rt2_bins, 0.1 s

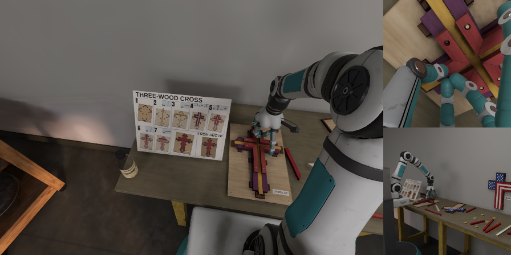R 517 -28 54, -2 0 -100, 0 100 0, 6, tips 0 -11 145, 90 -29 145, 6 9 145, -6 9 145, -89 -29 145. Base. Camera 15 198 705, 60 9 -80, 15 -99 0

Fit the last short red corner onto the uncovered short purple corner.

0 128 128 126 128 128 128 255 128 128 128 128 128 128 128 128 128 128 128 128 128 128 128 128 128 128
